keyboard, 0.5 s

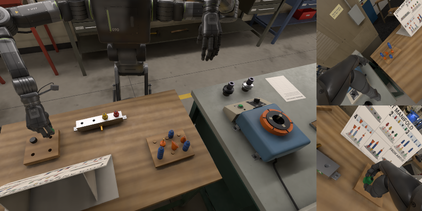R -461 725 410, 0 100 -1, 38 0 -93, 19, tips 15 31 123, 24 64 125, 6 65 125, -10 41 57, -22 41 52. L 209 417 648, 0 100 0, -7 0 100, 96, tips 15 12 123, 21 -106 124, 4 -106 125, -13 -107 122, -28 -104 102. Base. Camera 1640, 4 78 62, 100 -6 0

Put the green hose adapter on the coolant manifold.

R> d90 r7 w50 q14 x15 thumb -1 -4 2 index 0 2 2 middle 0 3 1 ring -1 2 -2 little 0 1 -1
